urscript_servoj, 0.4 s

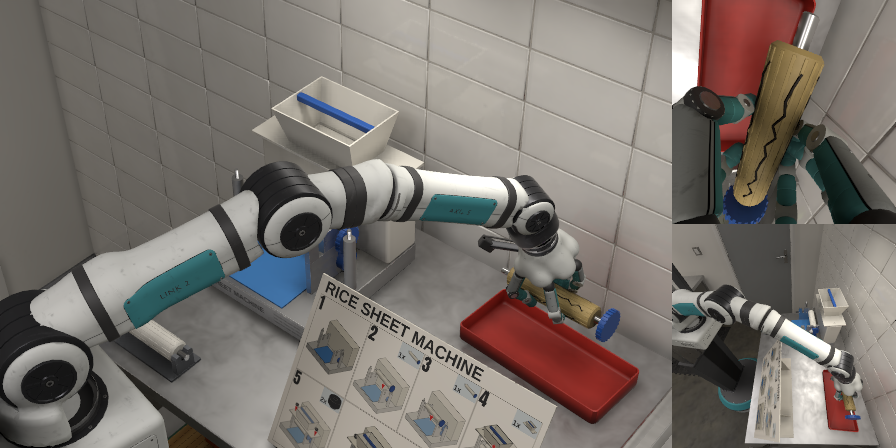R joints 12 69 47 6 40 13, 874 -160 156, 41 -2 -91, 80 -47 37, 29, tips 0 -49 146, 13 -1 149, 5 5 145, -4 11 148, -45 -17 146. Torso joints 830. Base. Camera -229 -992 1438, 47 60 -65, 78 -63 -3
servoj([0.2149, 1.2044, 0.8141, 0.0992, 0.7031, 0.2215])
rq_move(208)
set_thumb([0.000, -0.049, 0.146])
set_index([0.013, -0.001, 0.149])
set_middle([0.005, 0.005, 0.145])
set_ring([-0.004, 0.011, 0.148])
set_little([-0.045, -0.017, 0.146])
set_torso([0.830])
set_base([0.000, 0.000, 0.0000])

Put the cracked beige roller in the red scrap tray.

servoj([0.2174, 1.3291, 0.7441, 0.1065, 0.6480, 0.2096])
rq_move(212)
set_thumb([0.000, -0.026, 0.139])
set_index([-0.021, 0.006, 0.123])
set_middle([-0.004, -0.015, 0.131])
set_ring([0.013, -0.018, 0.122])
set_little([-0.019, 0.006, 0.134])
set_base([0.000, 0.000, -0.0002])
